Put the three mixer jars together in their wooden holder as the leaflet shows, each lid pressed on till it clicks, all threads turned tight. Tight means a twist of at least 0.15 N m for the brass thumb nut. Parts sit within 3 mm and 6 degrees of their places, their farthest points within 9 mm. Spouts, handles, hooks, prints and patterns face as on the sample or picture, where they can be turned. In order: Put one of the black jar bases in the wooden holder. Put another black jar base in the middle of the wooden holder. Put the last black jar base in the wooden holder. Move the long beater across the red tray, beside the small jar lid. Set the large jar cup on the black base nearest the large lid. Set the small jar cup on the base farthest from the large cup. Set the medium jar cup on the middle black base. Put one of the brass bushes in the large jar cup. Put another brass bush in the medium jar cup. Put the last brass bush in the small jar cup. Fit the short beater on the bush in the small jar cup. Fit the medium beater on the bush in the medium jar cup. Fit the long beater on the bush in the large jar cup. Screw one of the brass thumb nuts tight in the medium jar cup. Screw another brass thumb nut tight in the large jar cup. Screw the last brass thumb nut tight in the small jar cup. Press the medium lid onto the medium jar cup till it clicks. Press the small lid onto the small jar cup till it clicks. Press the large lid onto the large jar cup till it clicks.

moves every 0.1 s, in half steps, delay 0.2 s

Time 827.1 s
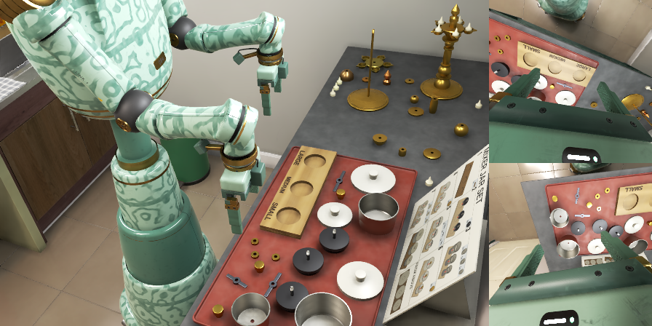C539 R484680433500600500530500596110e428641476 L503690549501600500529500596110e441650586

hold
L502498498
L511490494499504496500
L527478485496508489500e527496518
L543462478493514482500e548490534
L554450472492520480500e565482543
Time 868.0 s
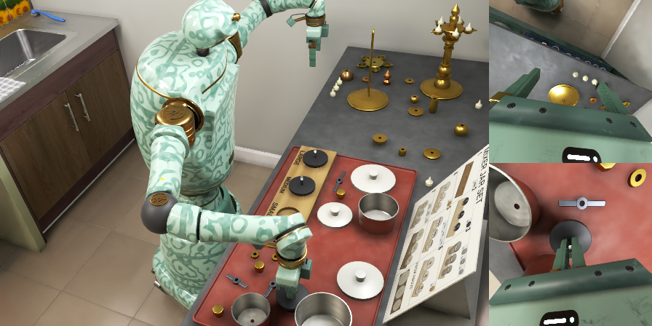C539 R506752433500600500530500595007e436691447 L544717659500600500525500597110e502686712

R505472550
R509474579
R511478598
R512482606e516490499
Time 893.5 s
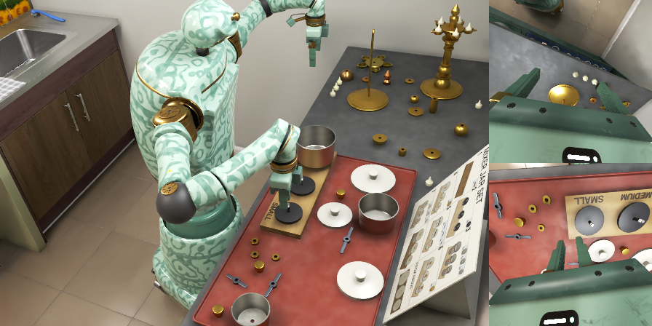C539 R505729485500600503525497597022e446685448 L544717659500600500525500597110e502685713

R460512392502498500500
R461512395502498498500
R461512395
R459514394
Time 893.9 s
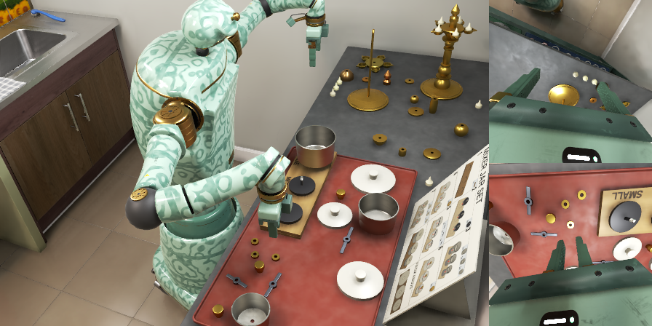C539 R497732463500600505524495597022e428687448 L544717659500600500525500597110e502685713

R461516397502500500500
R461518397502498498500
R461520397502498498500
R461522397
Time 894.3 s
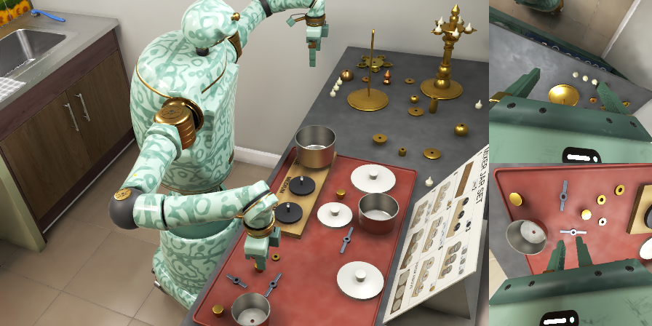C539 R489735441501600507524493597022e418688449 L544717659500600500525500597110e502685713

R465524399500500500500
R467524406500500498500
R475520428
R481514449500500500500
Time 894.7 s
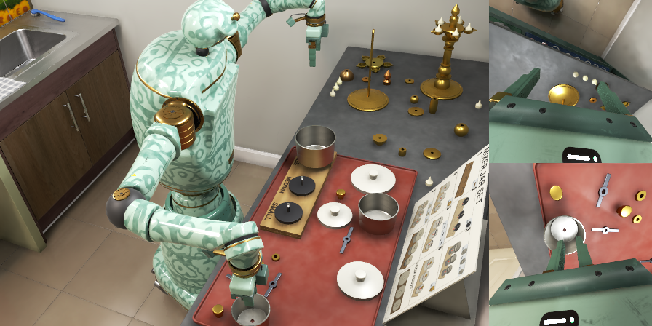C539 R481739420502600509523491597022e417688450 L544717659500600500525500597110e502685713

R491508472
R496504487
R499502496
hold
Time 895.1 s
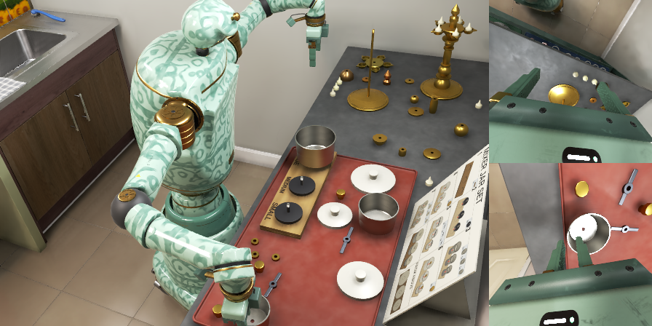C539 R478742410502599510523490597022e419689449 L544717659500600500525500597110e502685713

hold
R500498500
hold
R502504500
R506514503
R506528503
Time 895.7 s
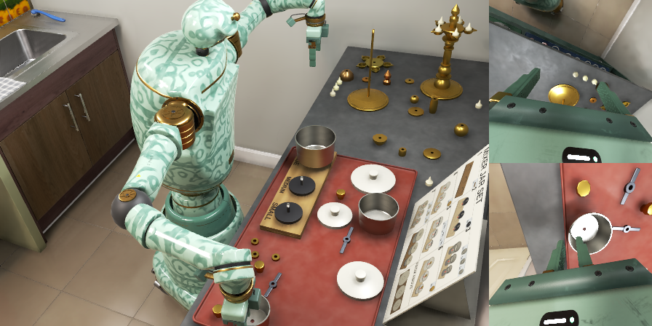C539 R478742410502600509523490597022e420689449 L544717659500600500525500597110e502685713

R504540501
R502540500
R500528500
R498516502
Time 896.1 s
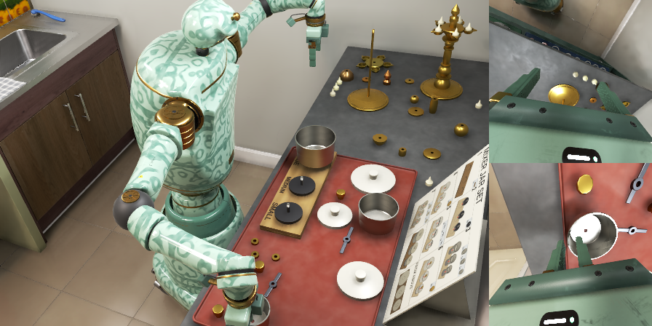C539 R479749410502600509523490597022e420689449 L544717659500600500525500597110e502685713

hold
R500500500
hold
R500498500500500500478
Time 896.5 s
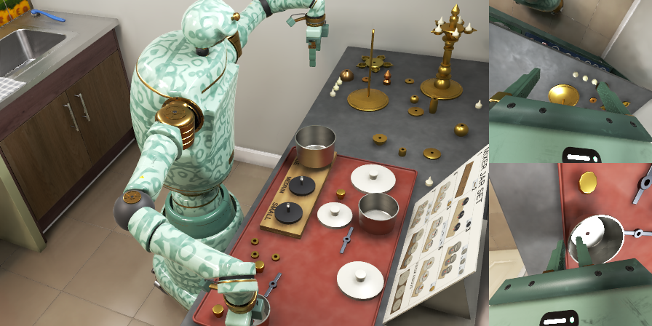C539 R479752410502600509523491597022e421689449 L544717659500600500525500597110e502685713

hold
hold
hold
R501492504
